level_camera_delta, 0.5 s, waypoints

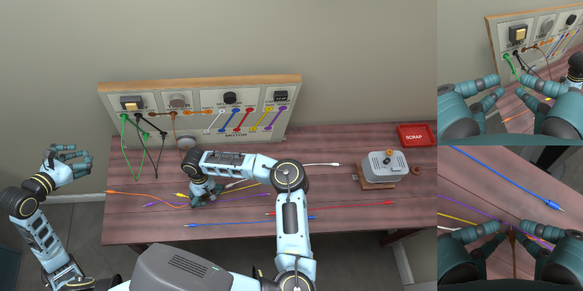R -41 1151 377, 16 96 -24, -84 0 -54, 25, tips 19 -21 109, 19 21 110, -19 17 131, -19 -17 131. L -386 857 422, 40 42 81, 89 1 -45, 25, tips 19 20 109, 19 -21 109, -19 -17 131, -19 16 131. Base. Camera 1996, 0 89 46, 100 0 0

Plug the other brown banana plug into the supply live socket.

R495510505499495500501t500500500i500500500m500500500r500500500 L500500500500500500499t500499499i500500500m500500500r500500500 B500500500
